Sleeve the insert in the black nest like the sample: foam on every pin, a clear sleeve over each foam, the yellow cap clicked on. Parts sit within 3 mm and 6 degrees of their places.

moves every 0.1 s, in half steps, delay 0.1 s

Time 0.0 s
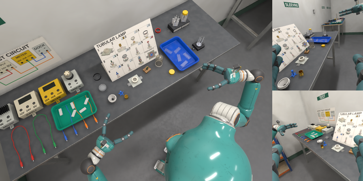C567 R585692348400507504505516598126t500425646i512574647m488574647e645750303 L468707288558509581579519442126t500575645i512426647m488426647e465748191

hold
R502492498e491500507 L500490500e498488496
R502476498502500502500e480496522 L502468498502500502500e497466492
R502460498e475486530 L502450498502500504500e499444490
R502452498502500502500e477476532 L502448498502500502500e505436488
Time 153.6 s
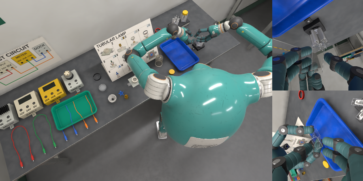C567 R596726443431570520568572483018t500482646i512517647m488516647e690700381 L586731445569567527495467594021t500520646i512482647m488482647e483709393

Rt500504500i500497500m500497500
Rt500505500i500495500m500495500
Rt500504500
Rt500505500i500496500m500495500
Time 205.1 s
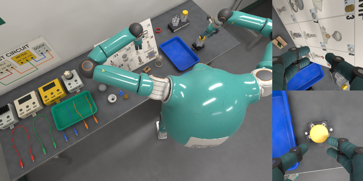C567 R614734451492597521590499543033t500474646i512524647m488525647e679673396 L492708420500591542485458590028t500523646i512478647m488478647e437657344

R514500505502444502500
R513500507502444502500
R511500507502446504500
R512500505504448504500
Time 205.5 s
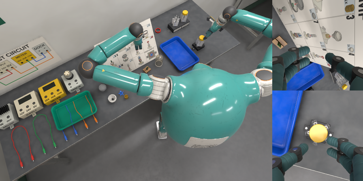C567 R617734453481597515560500580033t500474646i512524647m488525647e682674393 L492708420500591542485458590028t500523646i512478647m488478647e437657344

R512500505504456502500
R508500505502470502500
R504500502502484502500
R500500500
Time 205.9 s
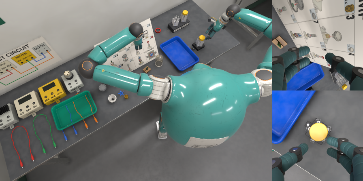C567 R619734454475596510536499593033t500474646i512524647m488525647e683675393 L492708420500591542485458590028t500523646i512478647m488478647e437657344

hold
hold
R505508507t500506500i500492500m500494500
R511516513i500490500
R514524518t500506500i500495500m500494500
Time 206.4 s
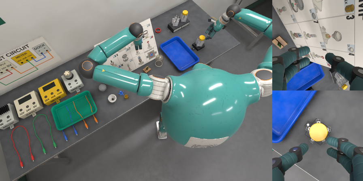C567 R619734454475596511535499594031t500475646i512523647m488524647e683675392 L492708420500591542485458590028t500523646i512478647m488478647e437657344

R516526518t500506500i500495500m500494500
R511528511t500503499i500498499m500498499
R506528505t500506498i500495499m500495499
R502528502t500502499i500499499m500498499
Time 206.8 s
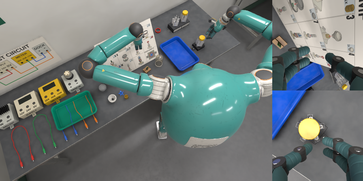C567 R622739457475596510535499594018t500482646i512516647m488517647e683678393 L492708420500591542485458590028t500523646i512478647m488478647e437657344

R500526502t500504499i500497499m500496499
R498522500t500499501i500501501m500499501
R500518500t500501500i500499500m500499500
R500510500t500503499i500497499m500497499
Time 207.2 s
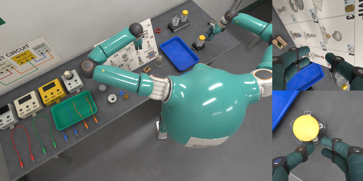C567 R622746458475596511535499594011t500486644i512513646m488514646e682681393 L492708420500591542485458590028t500523646i512478647m488478647e437657344

Rt500499500i500501500m500501500
Rt500498501i500501501
Rm500502501
Rt500499501
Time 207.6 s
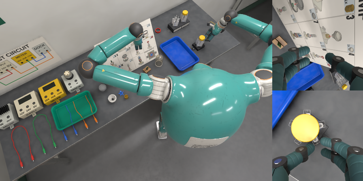C567 R622747458475596511535499594011t500486645i512513646m488514646e682682393 L492708420500591542485458590028t500523646i512478647m488478647e437657344

R500500502
R499500506
R499498506
R500498504
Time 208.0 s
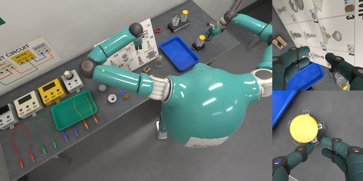C567 R622747458475596511535499594013t500484646i512514647m488515647e682682393 L492708420500591542485458590028t500523646i512478647m488478647e437657344

R502500502
Rt500496500i500504500m500504500
R502496498t500490500i500510500m500510500
R502490498
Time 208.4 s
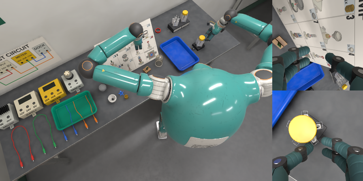C567 R622747459475596511535499594016t500483646i512516647m488516647e681682393 L492708420500591542485458590028t500523646i512478647m488478647e437657344

R502480498
R500472498e502478502
R496464496
R491462489
